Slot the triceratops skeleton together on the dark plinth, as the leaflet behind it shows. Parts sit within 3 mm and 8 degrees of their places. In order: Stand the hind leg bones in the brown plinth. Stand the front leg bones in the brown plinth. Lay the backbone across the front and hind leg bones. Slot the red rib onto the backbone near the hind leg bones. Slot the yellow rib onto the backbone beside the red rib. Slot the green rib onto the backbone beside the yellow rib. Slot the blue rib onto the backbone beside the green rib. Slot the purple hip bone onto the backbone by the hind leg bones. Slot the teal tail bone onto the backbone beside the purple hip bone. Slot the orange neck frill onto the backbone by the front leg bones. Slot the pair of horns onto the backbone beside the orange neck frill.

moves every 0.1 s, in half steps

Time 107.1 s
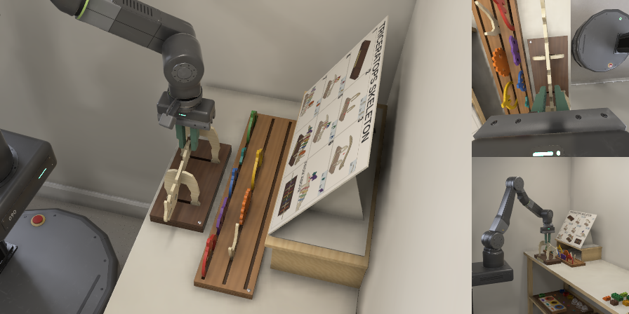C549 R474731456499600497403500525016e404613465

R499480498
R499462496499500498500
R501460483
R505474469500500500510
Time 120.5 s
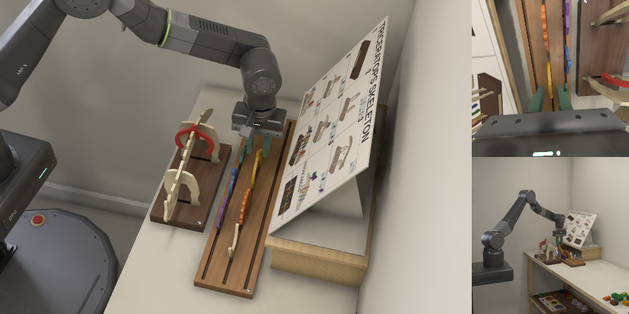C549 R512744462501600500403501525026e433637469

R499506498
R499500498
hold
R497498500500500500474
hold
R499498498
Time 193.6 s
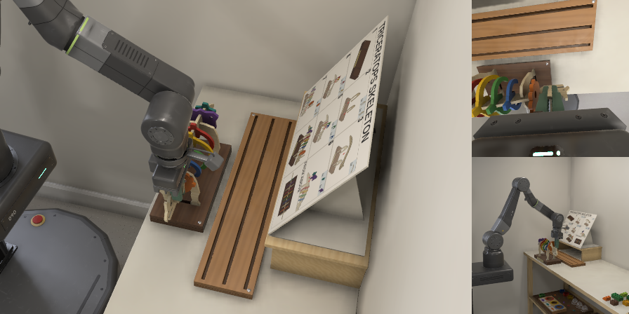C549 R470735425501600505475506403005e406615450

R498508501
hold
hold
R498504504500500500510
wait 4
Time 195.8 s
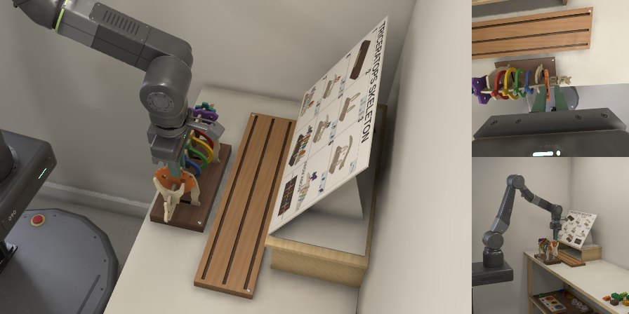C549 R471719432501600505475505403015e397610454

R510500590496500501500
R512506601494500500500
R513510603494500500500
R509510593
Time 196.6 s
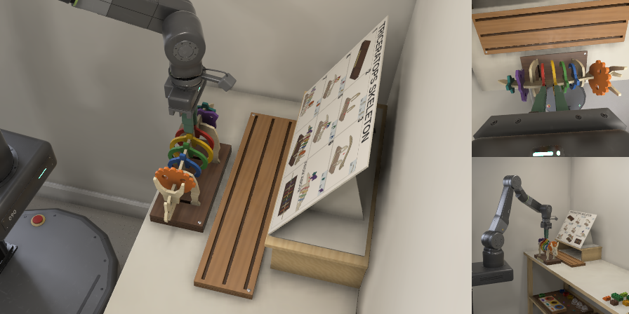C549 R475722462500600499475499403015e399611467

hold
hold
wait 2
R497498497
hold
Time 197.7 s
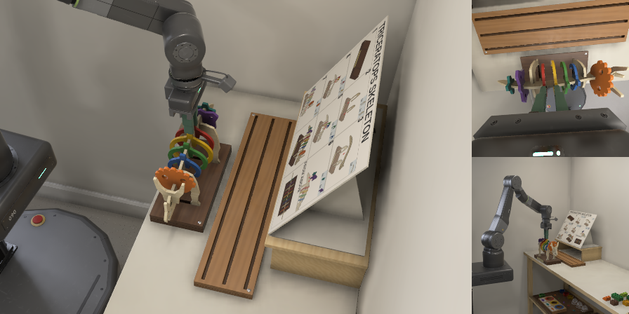C549 R475724463500600500475500403015e400611467

R498512501
R497506500
R496506498
hold
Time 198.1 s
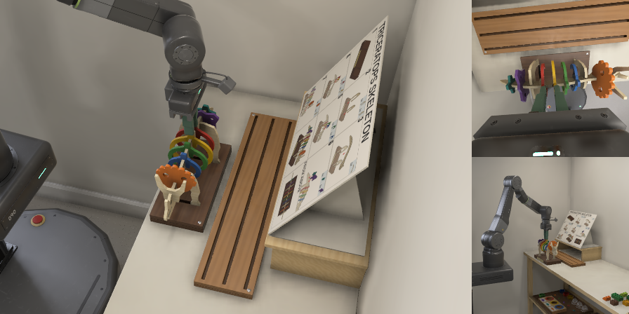C549 R475725463500600500475500403015e400611467

hold
hold
R497506497500500500500
hold
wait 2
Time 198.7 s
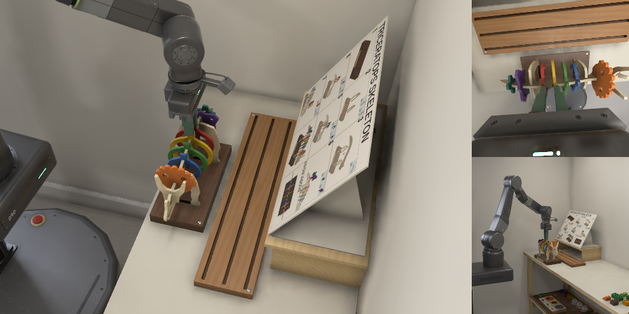C549 R475725463501600500475500403015e400611467

R496488498
R496470498500500500540
R494448500500500497540
R490434501499500498540
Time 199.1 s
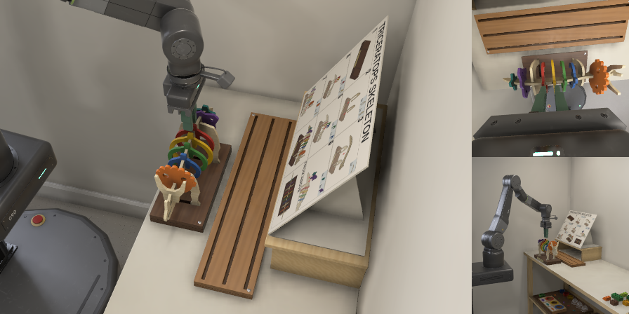C549 R475719462501600500475500403015e396610466

R484420503500500500540
R480414504500500500540
R477420504500500500526
R478432506
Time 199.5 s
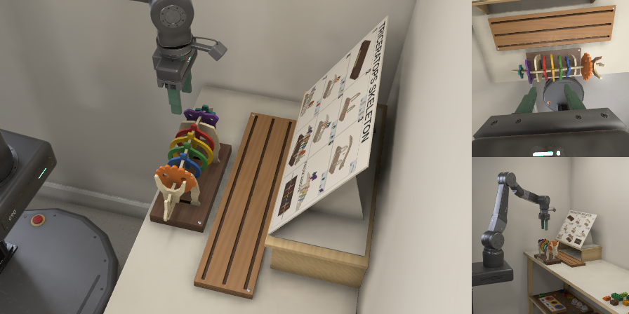C549 R471702463501600500475500403055e386605465

R484450503
R489468502
R494484500
R497494500
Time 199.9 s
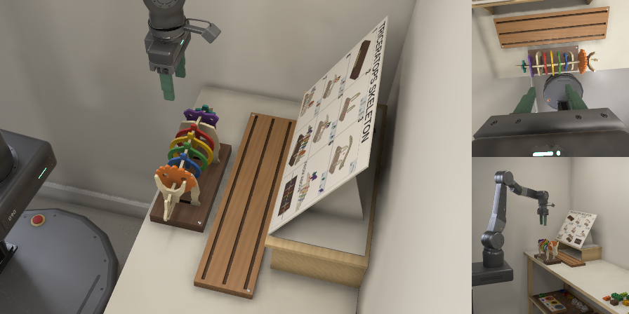C549 R469695464501600500475500403060e381604464

hold
hold
hold
hold
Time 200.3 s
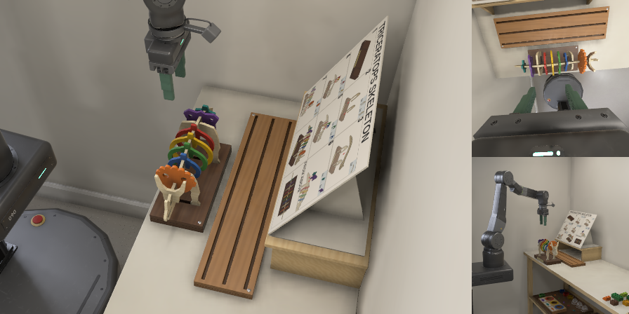C549 R469694464501600500475500403060e381604464

hold
hold
hold
hold
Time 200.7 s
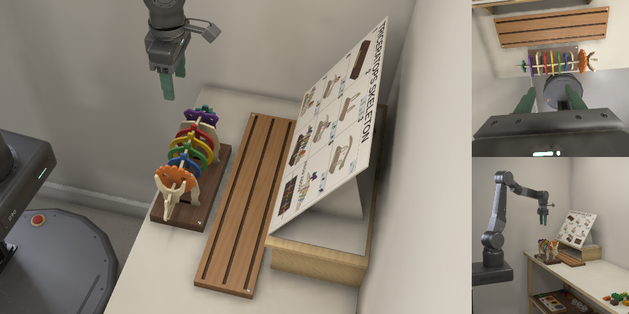C549 R469695464501600500475500403060e381604464

done
